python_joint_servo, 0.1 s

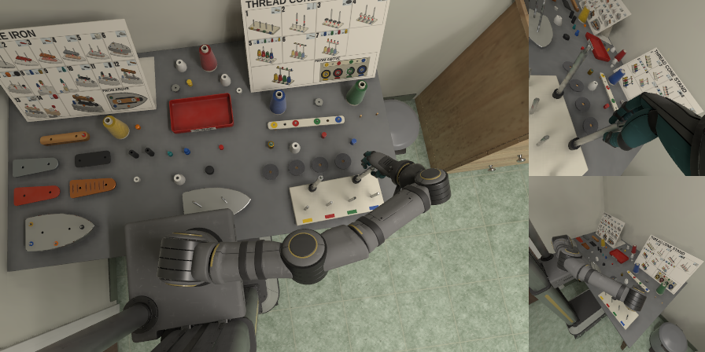R joints 104 72 60 45 -20 86 -97, 219 -489 173, 1 -1 -100, 88 47 0, 14, tips 13 26 105, 18 53 105, 3 53 105. Torso joints 596. Base. Camera 60 -174 1095, 19 -3 -98, -15 -99 0
arm.servo_j([1.809, 1.265, 1.053, 0.783, -0.341, 1.503, -1.698])
arm.gripper.move(0.014)
arm.move_thumb(0.013, 0.026, 0.105)
arm.move_index(0.018, 0.053, 0.105)
arm.move_middle(0.003, 0.053, 0.105)
torso.move(0.596)
base.move(0.000, 0.000, 0.000)

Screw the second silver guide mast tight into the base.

arm.servo_j([1.735, 1.310, 1.042, 0.647, -0.361, 1.621, -1.782])
arm.gripper.move(0.007)
arm.move_thumb(0.012, 0.030, 0.105)
arm.move_index(0.018, 0.049, 0.105)
arm.move_middle(0.003, 0.049, 0.105)
